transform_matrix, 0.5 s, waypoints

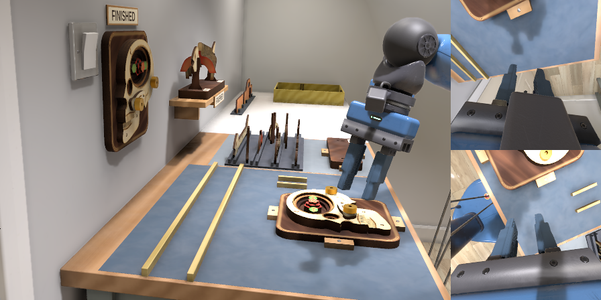R 286 6 135, 19 20 -96, 96 -22 14, 31. L 364 363 136, 25 12 -96, -83 53 -15, 31. Camera 454 1082 371, 15 -95 -25, -99 -17 3
right matrix: 0.187 0.965 0.186 0.286 0.954 -0.223 0.198 0.006 0.233 0.141 -0.962 0.135; gripper: 0.031
left matrix: -0.495 -0.833 0.248 0.364 -0.837 0.533 0.123 0.363 -0.234 -0.147 -0.961 0.136; gripper: 0.031

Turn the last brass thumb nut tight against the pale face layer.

right matrix: 0.185 0.965 0.183 0.284 0.957 -0.220 0.191 0.003 0.225 0.140 -0.964 0.134
left matrix: -0.495 -0.833 0.248 0.364 -0.837 0.533 0.123 0.363 -0.234 -0.146 -0.961 0.136
